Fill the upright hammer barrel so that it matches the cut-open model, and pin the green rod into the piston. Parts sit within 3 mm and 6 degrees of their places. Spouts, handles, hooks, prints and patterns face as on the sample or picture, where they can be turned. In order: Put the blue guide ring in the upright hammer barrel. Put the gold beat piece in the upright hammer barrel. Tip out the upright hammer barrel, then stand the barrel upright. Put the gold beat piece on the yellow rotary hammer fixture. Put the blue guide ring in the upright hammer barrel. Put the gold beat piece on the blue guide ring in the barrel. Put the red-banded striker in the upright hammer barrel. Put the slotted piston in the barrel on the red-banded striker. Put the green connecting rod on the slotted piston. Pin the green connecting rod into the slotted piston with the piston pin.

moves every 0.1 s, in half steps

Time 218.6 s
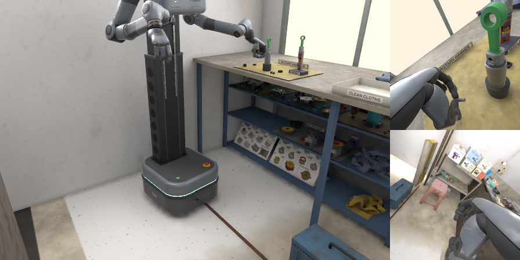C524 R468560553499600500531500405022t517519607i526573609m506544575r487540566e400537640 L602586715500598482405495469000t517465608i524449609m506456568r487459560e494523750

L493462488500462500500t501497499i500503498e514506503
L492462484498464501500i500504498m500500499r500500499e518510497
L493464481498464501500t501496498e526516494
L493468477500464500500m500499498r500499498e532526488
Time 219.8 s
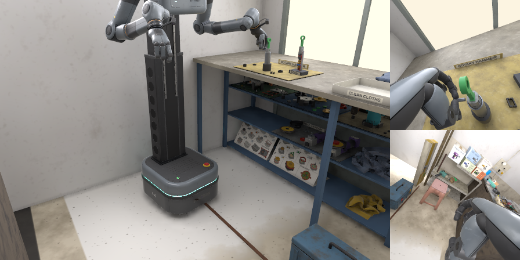C524 R468560553499600500531501405022t517519607i526573609m506544575r487540566e400537640 L603570699512598486447495416000t518465608i524449609m506456567r487458560e511537739

Lt500497499m500500502
hold
hold
L503502501501508502500
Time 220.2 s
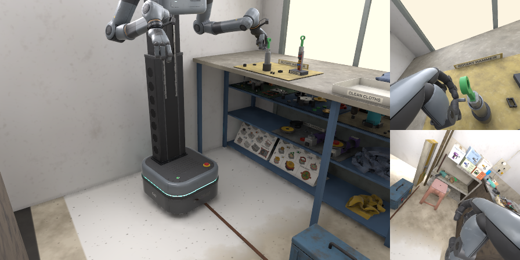C524 R468560553499600500531500405022t517519607i526573609m506544575r487540566e400537640 L603570699512598486446495416000t517465608i524449609m506456568r487459560e511537739

L506502500501514504500
L506502498
L504502499
L503502497
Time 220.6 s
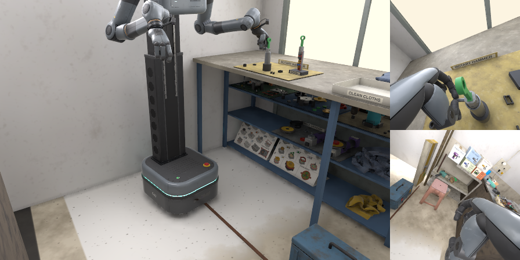C524 R468560553499600500531500405022t517519607i526573609m506544575r487540566e400537640 L604571699510599486441494419000t517465608i524449609m506456568r487459560e512537740

L502500495
L501500497
hold
hold
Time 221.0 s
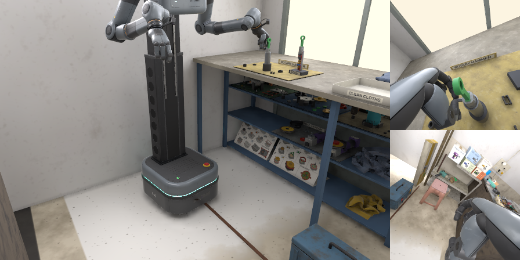C524 R468560553499600500531500405022t517519607i526573609m506544575r487540566e400537640 L605570698510599486441494419000t517465608i524449609m506456568r487459560e513538739

L500502500
L503502497
L505502496
L503502497
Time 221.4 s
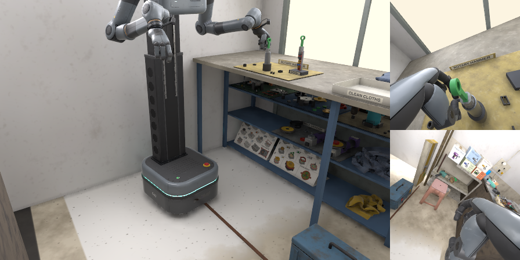C524 R468560553499600500531500405022t517519607i526573609m506544575r487540566e400537640 L605571697510599486441494419000t517465608i524449609m506456568r487459560e514538738

L501502497
hold
hold
hold
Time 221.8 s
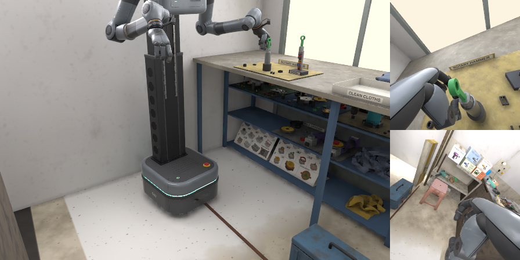C524 R468560553499600500531500405022t517519607i526573609m506544575r487540566e400537640 L606571696510599486441494419000t517465608i524449609m506456568r487459560e515539738

Lt501499500i500502499
L501502502t499500500i500501500
Lt500501500i500499500
Lt500502500i500498500
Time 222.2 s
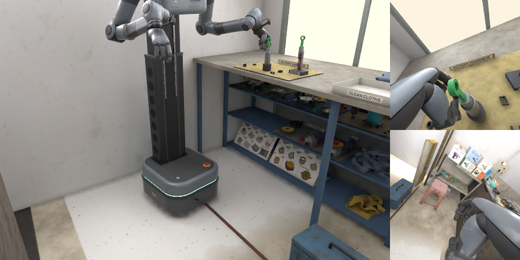C524 R468560553499600500531500405022t517519607i526573609m506544575r487540566e400537640 L606571696510599486441494419000t517466608i524448610m506456568r487459560e515539738

Lt500503500i500497500
L497502503t500503500i500497500
L494502511t500506500i501490500m500500503r500501502
L488502518t501503500m500500504r500501504
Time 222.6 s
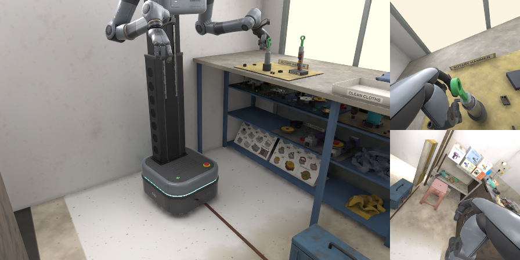C524 R468560553499600500531501405022t517519607i526573609m506544575r487540566e400537640 L605571697510599486441494419003t517470608i525444609m506456569r487459561e514538738

R497500503 L477504507t501501500m500500505r500501505e488494509
L469508493r500500504e491496504
L479508489m500500502
L493506488t500499500m500500501
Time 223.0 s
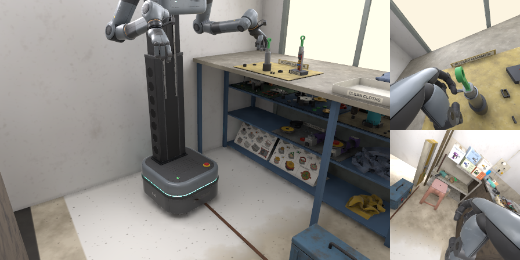C524 R468560553499600500531500405022t517519607i526573609m506544575r487540566e399537640 L600572696510599486441494419008t517471608i525437610m506456574r487460566e511537740

L502504489m500500501r500500501
L506502489
L507502491
L504502494
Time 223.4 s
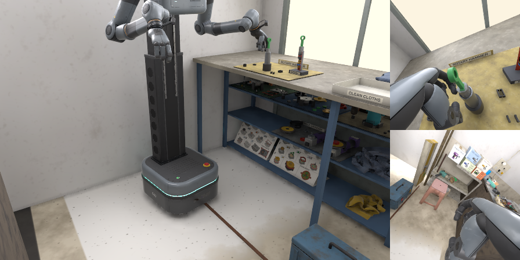C524 R468560553499600500531501405022t517519607i526573609m506544575r487540566e399537640 L602572693510599486442494419007t518470608i525437610m506456575r487460567e513538738

L501500497
hold
hold
hold
L489496521t500506500i501495499
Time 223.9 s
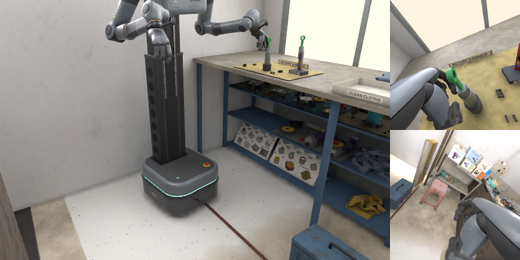C524 R468560553499600500531500405022t517519607i526573609m506544575r487540566e399537640 L602572693510599486441494419007t518470608i525437610m506456575r487460567e513539737

L483484539t500511500i501489500
L494450534t500514502i502485502
L509420524t499516507i501484508e533504502
L518412519t500511506e551510497
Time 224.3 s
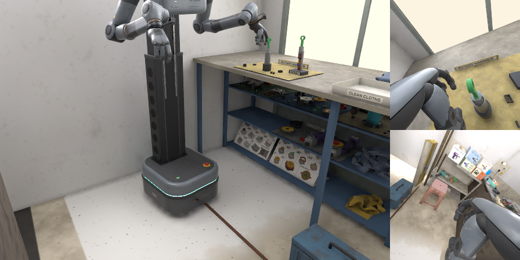C524 R468560554499600500531500405022t517519607i526573609m506544575r487540566e399537640 L601561699510598486441494419029t517484611i527421613m506456575r487460567e512537741

L518418519t500507504e552510490
L511434517t500503502e541512484
L505452517e520524458
L501474513e506526450
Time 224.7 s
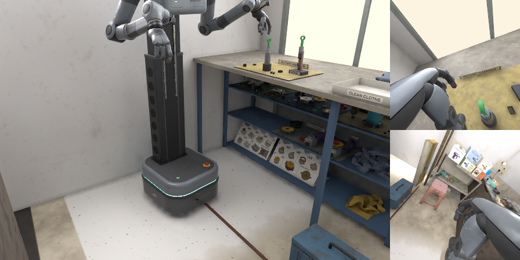C524 R468560554499600500531500405022t517519607i526573609m506544575r487540566e400537640 L604546703510599486441494419039t517491615i527416617m506456575r487460567e518540737

Le506514472
L498502501500500500500
hold
hold
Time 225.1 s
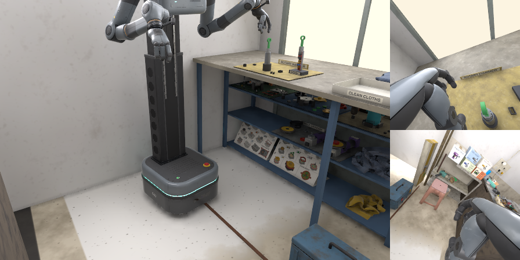C524 R468560553499600500531501405022t517519607i526573609m506544575r487540566e399537640 L603545703510599486441494419039t517491616i527416617m506456575r487460567e518541733

hold
hold
hold
hold
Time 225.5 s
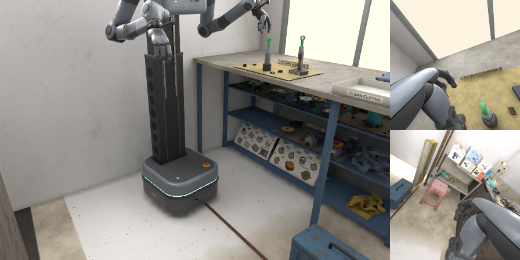C524 R468560553499600500531500405022t517519607i526573609m506544575r487540566e399537640 L603545703510599486441494419039t517491616i527416617m506456575r487460567e518541733

hold
hold
hold
hold
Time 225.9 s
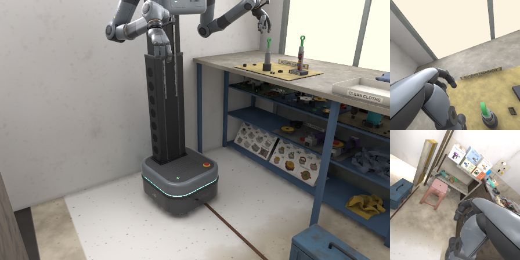C524 R468560553499600500531500405022t517519607i526573609m506544575r487540566e399537640 L604545703510599486441494419039t517491616i527416617m506456575r487460567e518541734

hold
hold
hold
hold
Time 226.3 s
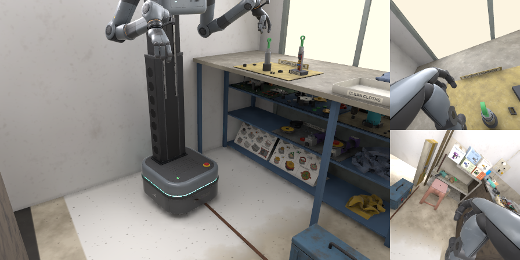C524 R468560553499600500531500405022t517519607i526573609m506544575r487540566e399537640 L603545703510599486441494419039t517491616i527416617m506456575r487460567e518541734

done
